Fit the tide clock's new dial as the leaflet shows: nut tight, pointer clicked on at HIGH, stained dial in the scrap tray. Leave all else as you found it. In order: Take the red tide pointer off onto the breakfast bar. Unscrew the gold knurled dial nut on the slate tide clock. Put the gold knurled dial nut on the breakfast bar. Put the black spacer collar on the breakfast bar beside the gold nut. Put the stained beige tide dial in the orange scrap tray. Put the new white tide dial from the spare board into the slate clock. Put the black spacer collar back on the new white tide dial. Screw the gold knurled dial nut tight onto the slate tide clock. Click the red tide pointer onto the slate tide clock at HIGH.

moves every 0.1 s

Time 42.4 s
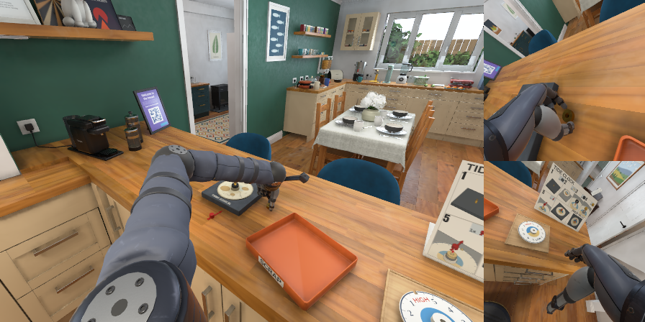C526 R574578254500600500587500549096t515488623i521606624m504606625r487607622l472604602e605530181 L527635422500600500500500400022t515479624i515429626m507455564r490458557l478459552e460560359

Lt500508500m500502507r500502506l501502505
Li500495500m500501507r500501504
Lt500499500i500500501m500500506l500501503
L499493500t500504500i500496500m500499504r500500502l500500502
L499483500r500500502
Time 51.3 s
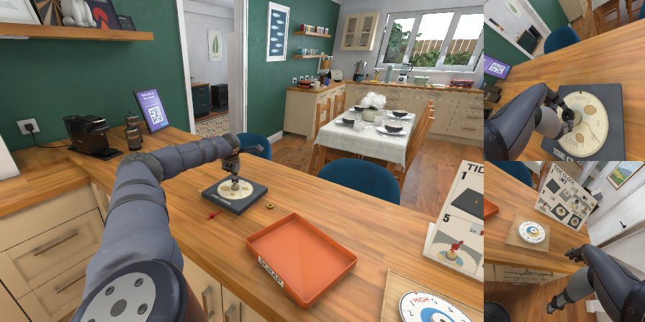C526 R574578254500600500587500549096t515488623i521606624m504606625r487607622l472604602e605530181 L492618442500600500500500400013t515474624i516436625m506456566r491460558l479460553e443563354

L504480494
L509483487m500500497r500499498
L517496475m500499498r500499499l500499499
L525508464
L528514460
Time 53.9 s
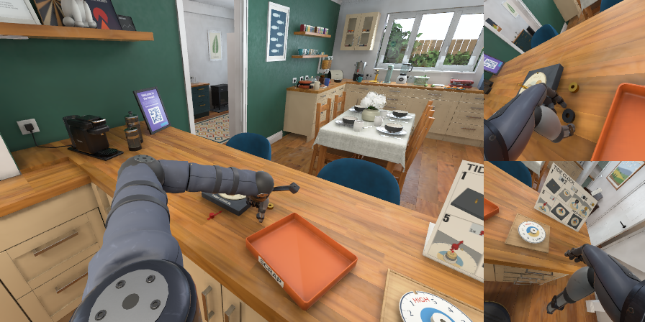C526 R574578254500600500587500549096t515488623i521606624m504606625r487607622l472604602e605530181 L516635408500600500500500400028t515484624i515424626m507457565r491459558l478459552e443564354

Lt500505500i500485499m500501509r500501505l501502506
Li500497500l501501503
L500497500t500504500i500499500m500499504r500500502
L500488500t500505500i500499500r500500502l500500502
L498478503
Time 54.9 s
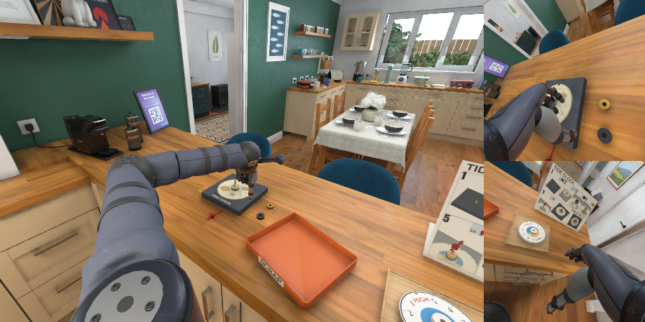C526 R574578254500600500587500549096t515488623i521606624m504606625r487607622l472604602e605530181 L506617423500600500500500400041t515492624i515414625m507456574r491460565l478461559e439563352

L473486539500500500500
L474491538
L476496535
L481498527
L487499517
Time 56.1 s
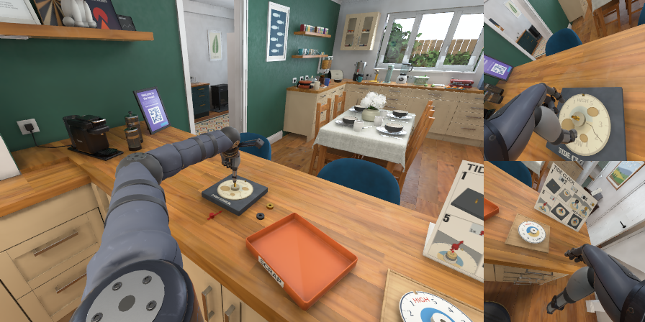C526 R574578254500600500587500549096t515488623i521606624m504606625r487607622l472604602e605530181 L492614443500600500500500400041t515492624i515414625m507456574r491460565l478461559e443563354

L500508499t500495500i500506500
L500518500
L500522500t500495500i500506500
L500522500t500496500i500505500
L500520500i500505500
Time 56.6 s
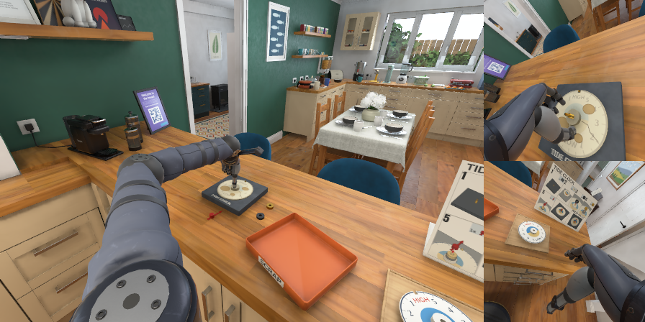C526 R574578254500600500587500549096t515488623i521606624m504606625r487607622l472604602e605530181 L492623443500600500500500400032t515486624i515422625m507456574r491460565l478461559e443564354

L500517500t500497500i500505500
L500510500t500496500i500504500
Lt500496500i500504500
Lt500496500i500504500
Lt500496500
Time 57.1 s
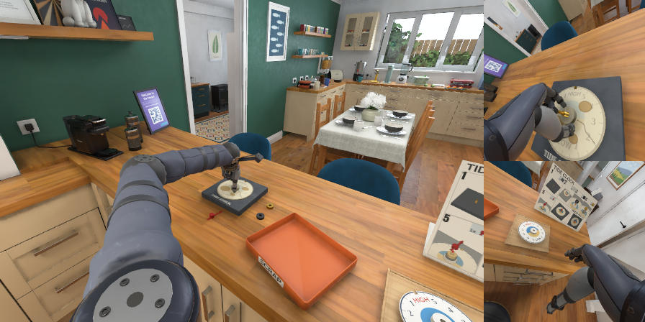C526 R574578254500600500587500549096t515488623i521606624m504606625r487607622l472604602e605530181 L492628443500600500500500400023t515480624i515429625m507456574r491460565l478461559e444564355

Lt500496500i500504500
Lt500496500
Lt500501500i500504500
Lt500496499i500503499m500500499
Lt501491498i501507498m500500497r499500498l501500498
Lt501486497i501511497r500500497
L500498499m500500497r500500497l501500497
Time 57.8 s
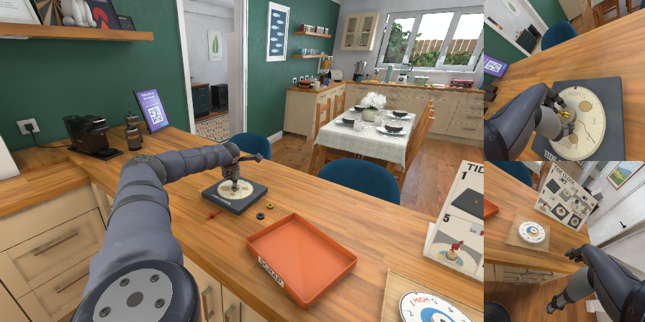C526 R574578254500600500587500549096t515488623i521606624m504606625r487607622l472604602e605530181 L492627443500600500500500400018t515477624i515432625m507456572r490460564l479461558e444564354

L500491499m500500497r500500497
L500483500i502511498m500500497r500500497l501500498
L500476500m500500497r500500497l500500498
L501470498m500500497r500500497l500500498
L504468494
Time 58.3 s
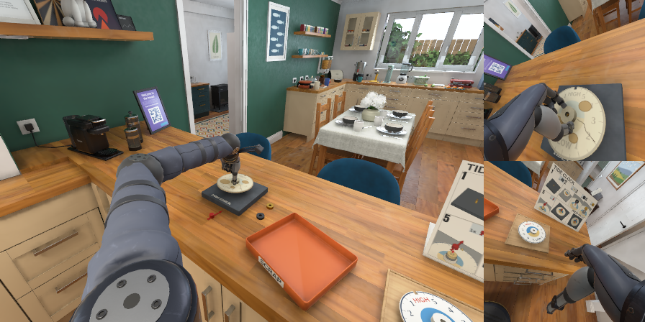C526 R574578254500600500587500549096t515488623i521606624m504606625r487607622l472604602e605530181 L492617443500600500500500400018t515477624i516432625m507456567r490460559l479461554e443563354

L508471487m500500497r500499498l500499498
L516484474
L524497462
L527503457m500499498r499499499l500499498
L527504456
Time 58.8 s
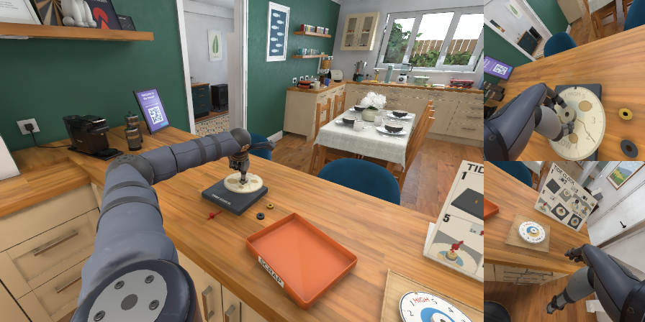C526 R574578254500600500587500549096t515488623i521606624m504606625r487607622l472604602e605530181 L502610427500600500500500400018t515476624i516432625m507456564r490459557l478459552e438563352

L527505456
L527505456r500499499l500499500
L528504456
L528504456
L528504456
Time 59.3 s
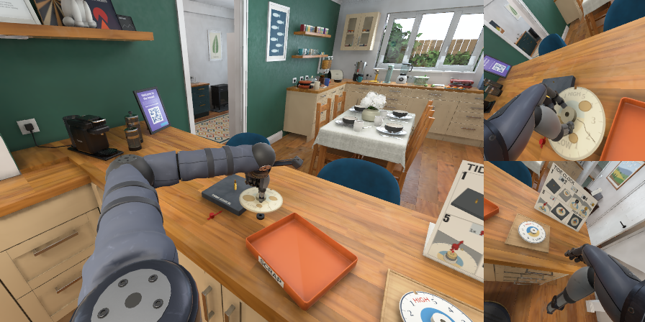C526 R574578254500600500587500549096t515488623i521606624m504606625r487607622l472604602e605530181 L517613403500600500500500400018t515476624i516432625m507455563r490458556l478458551e439563352

L528504456
Re500500500 L527505456e519496508
L527504456
L528502457
L526505457
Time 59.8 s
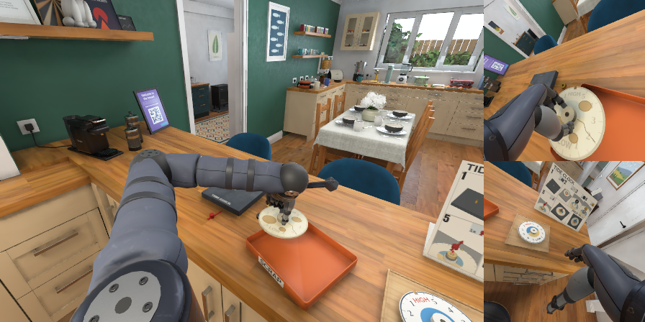C526 R574579254500600500587500549096t515488623i521606624m504606625r487607622l472604602e605530181 L532615379500600500500500400018t515476624i516432625m507455563r490458556l478458551e451562357

L524506461500500500500
L520508468
L513512480e521499503
L505514491e509500502
L501509498t502489498i501512497r500499499e504501500
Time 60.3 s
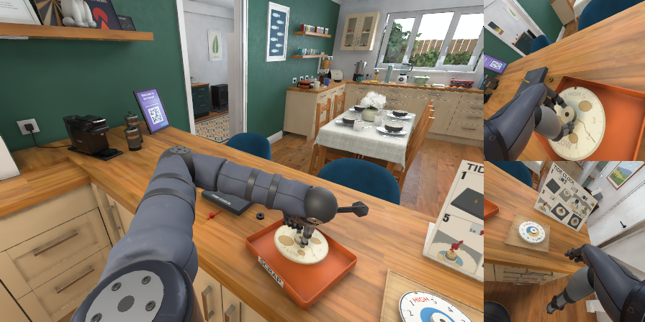C526 R573579254500600500587500549096t515488623i521606624m504606625r487607622l472604602e605530181 L540621364500600500500500400018t515476624i516432625m507455563r490458556l478458551e463561360

hold
hold
hold
hold
L500510499
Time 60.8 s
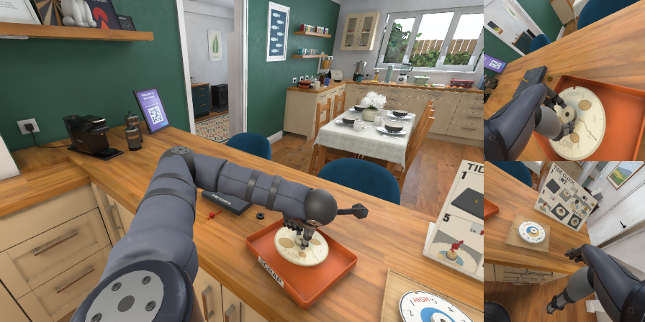C526 R574578254500600500587500549096t515488623i521606624m504606625r487607622l472604602e605529181 L540621364500600500500500400018t516477624i515432625m507455563r490457556l478458551e463561360

L500520500
L500522500
L500518500
L500514500t499489498
L500511499
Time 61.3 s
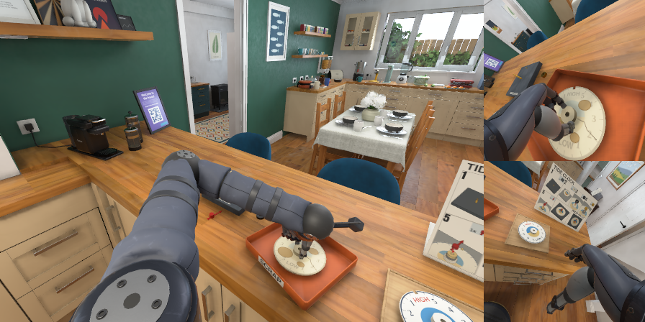C526 R574578254500600500587500549096t515488623i521606624m504606625r487607622l472604602e605529181 L541632364500600500500500400018t516477624i515432625m507455563r490457556l478458551e465564360

L499506499
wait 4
L499500500
hold
hold
hold
Lt500494499i501506499
Lt500501500i500501500
Lt500502500i500499500
Lt500503500i500497500
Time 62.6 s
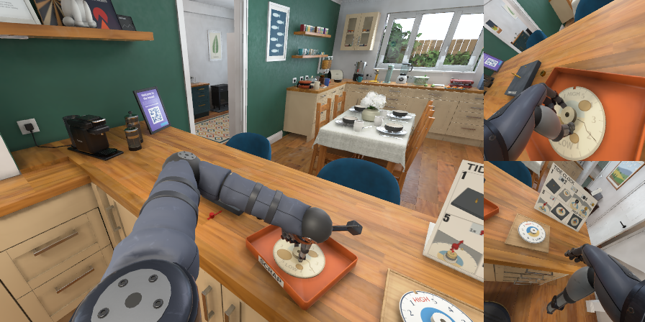C526 R574578254500600500587500549096t515488623i521606624m504606625r487607622l472604602e605529181 L540633364500600500500500400021t515479624i515431625m507455563r490457556l478458551e465565360

Lt500503500i500496500
Lt500507500i500491500m500501503r500501502l500501501
L500499500t500508500i500489500m500501506r500504503l501502505
Lm500500506r500501505l500501503
Lm500500506r500501504l501501505
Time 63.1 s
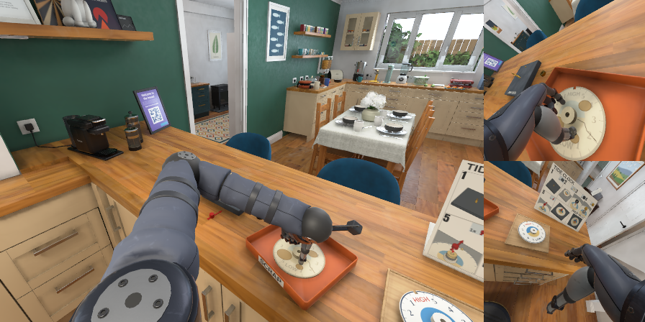C526 R574578254500600500587500549096t515488623i521606624m504606625r487607622l472604602e605529181 L540633364500600500500500400035t515488624i515418625m507456569r490459560l478459555e465565360

Li501500500m499500505r500499505l501501504
L500491500t500504500i500497500m499500504
L500479500r500500502l500500502
L508471494m500500501r500500502l500500501
L518469486e519489502
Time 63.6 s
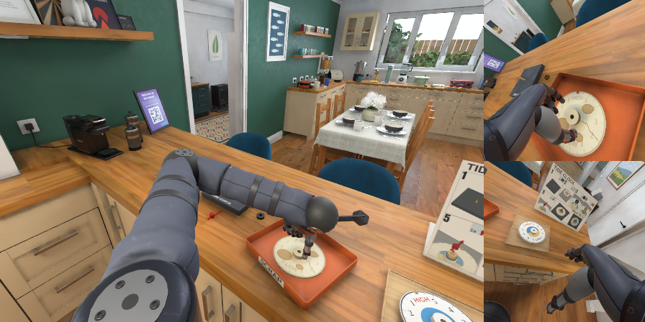C526 R574578254500600500587500549096t515488623i521606624m504606625r487607622l472604602e606530181 L543624362500600500500500400041t515491624i515415625m506456574r490459565l479461559e465563360

L530478478i500499500r500500502e537488502
L539491472r500501501
L543498469
L543500468
L542500468
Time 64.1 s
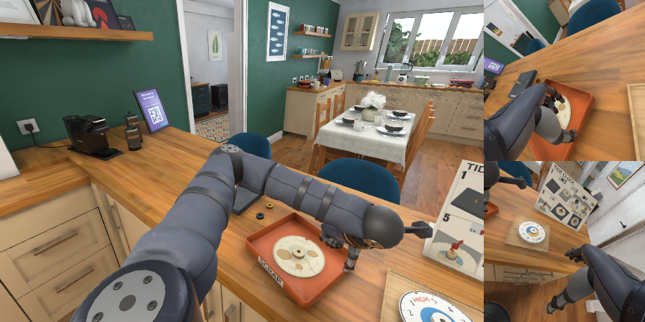C526 R573578254500600500587500549096t515488623i521606624m504606625r487607622l472604602e605529181 L564619346500600500500500400041t515492624i515415625m506456574r490460566l479461559e490560359

L542499468e552500486
L542499468e549498483
L543500468e548496479
L543500468e548492474
L543498469e545490471
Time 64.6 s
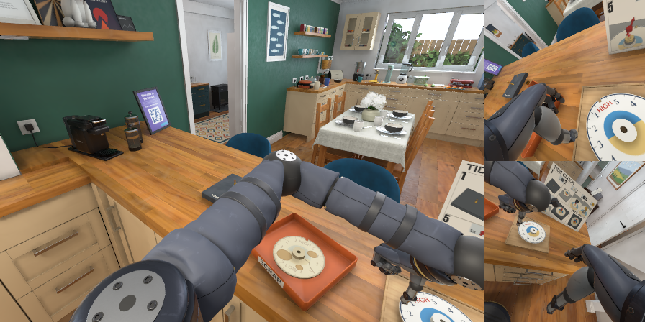C526 R573579254500600500587500549096t515488623i521606624m504606625r487607622l472604602e605529181 L588620329500600500500500400041t515492624i515415625m506456574r490460566l479461559e519558348

L541499470
L539499471
L531499476
L522500483
L511500491
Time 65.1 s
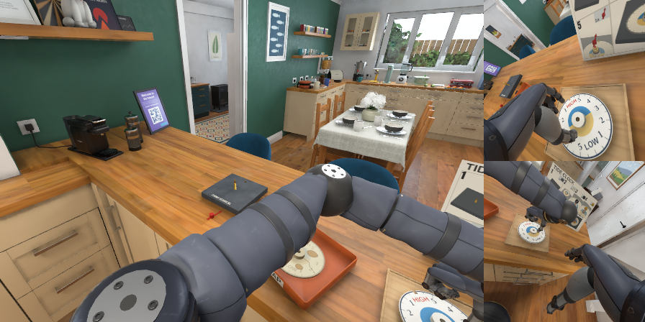C526 R573578254500600500587500549096t515488623i521606624m504606625r487607622l472604602e605529181 L604619316499600500500500400041t515492624i515415625m506456574r490460566l479461559e536559333

L503500497
hold
hold
hold
hold
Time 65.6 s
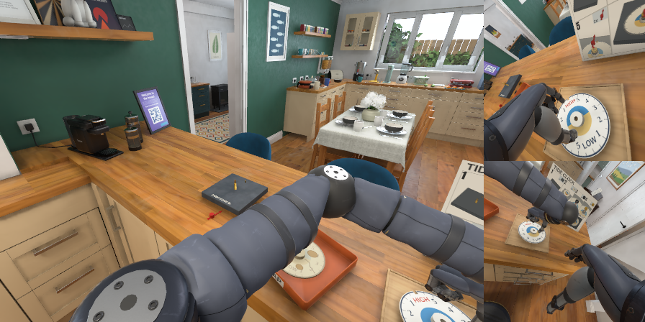C526 R574578254500600500587500549096t515488623i521606624m504606625r487607622l472604602e605529181 L605619315500600500500500400041t515492624i515415625m506456574r490460566l479461559e537559332

hold
hold
L500506500t500495500i500505500
L500514499
L500517499t500495500i500505500e502506498
L500517499t500496500i500505500
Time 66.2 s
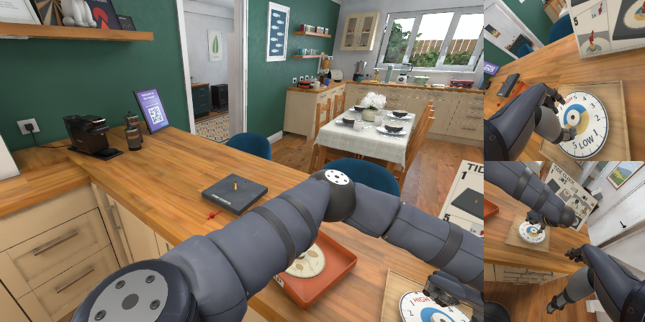C526 R574578254500600500587500549096t515488623i521606624m504606625r487607622l472604602e605530181 L605624315500600500500500400034t515487624i515420625m506456574r490460566l479461559e538561332

L500515499t500496500i500505500
L499514499t500497500i500505500
L500508499t500496500i500505500
L500503500t500496500i500505500
Lt500496500i500505500
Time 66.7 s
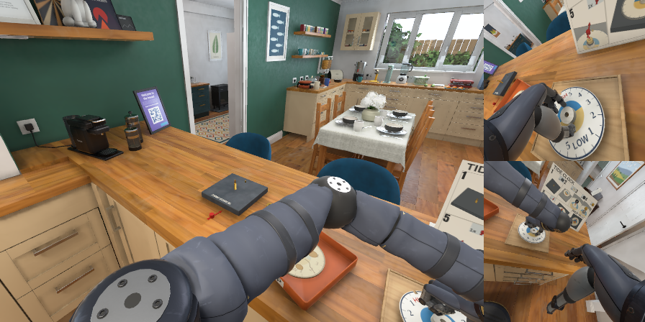C526 R574578254500600500587500549096t515488623i521606624m504606625r487607622l472604602e605529181 L605630315500600500500500400025t515481624i515427625m506456574r490460566l479461559e538564331

Lt500496500i500505500
Lt500496500i500505500
Lt500499500i500505500
Lt500497499i500504499
Lt501493499i501507498m500500498r500500498l500500499
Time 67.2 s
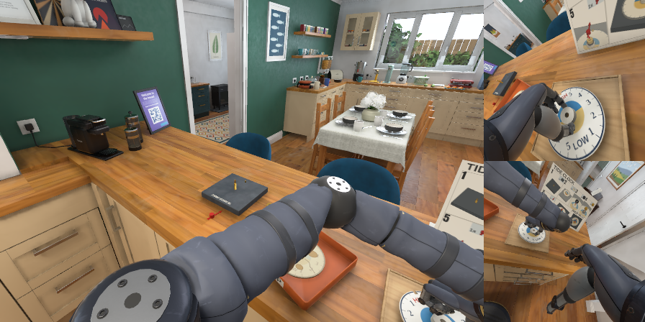C526 R574578254500600500587500549096t515488623i521606624m504606625r487607622l472604602e605529181 L605630315500600500500500400021t515479624i515432626m506456574r490460566l479461559e538564331

Lt501488498i502511497m500500497r500500497l501500497
Li501510497m500500497r500500497
L500498499t500488498i501511498m500500497r500500497l501500497
L500490500m500500497r500500497
L500479500m500500497r500500497l500500498
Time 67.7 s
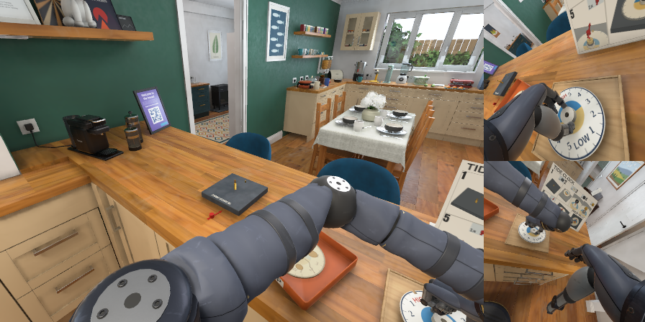C526 R574578254500600500587500549096t515488623i521606624m504606625r487607622l472604602e605529181 L605628315500600500500500400018t515478624i515432626m506456569r490460561l479460555e538563331

L499470500i501511497m500500497r500500497l500500498
L497465501e496477503
L489466511500502500500m500500497r500499498l500499498e488468510
L480472523500504500500e476473521
L472485532500505500500e466485529
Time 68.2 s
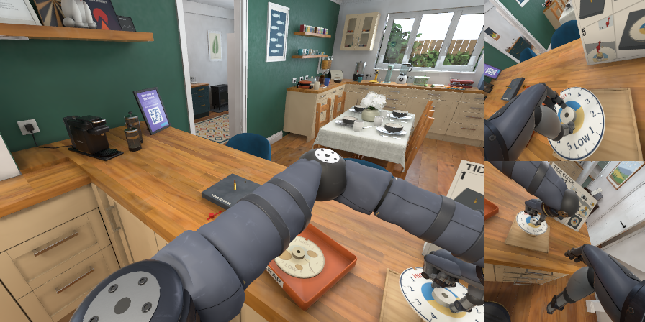C526 R573579254500600500587500549096t515488623i521606624m504606625r487607622l472604602e605530182 L600612320500600500497500400018t515478624i515432625m506456565r491460558l479460552e531551337

L467496537500506500500m500499498r499499498l500499499e459493532
L465500539500506500500e454498532
L466500539500506500500e453499528
L466501538500506501500r500498499e453501524
L466500537500506501500e451502521
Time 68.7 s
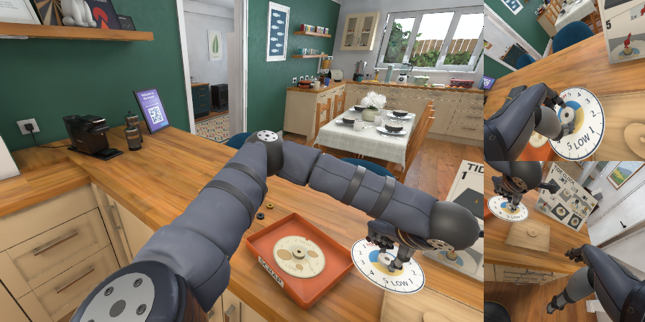C526 R574578254500600500587500549096t515488623i521606624m504606625r487607622l472604602e605530181 L582611341500600500486500401019t515478624i515432625m506455563r490458556l478459551e507550353

L466500537500506500500
L465501538500506500500
L465501539500506500500
L466500538500506500500
L466499537500507500500
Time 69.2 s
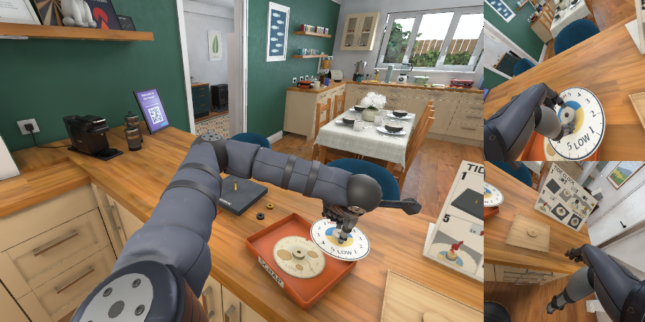C526 R574579254500600500587500549096t515488623i521606624m504606625r487607622l472604602e605530181 L563612362500600500474500403019t515478624i515432625m506455563r490457556l478459551e478554360

L466499538500507500500
L466500538500506500500
L466501538500506500500
L466501538500506500500
L466500538500506500500
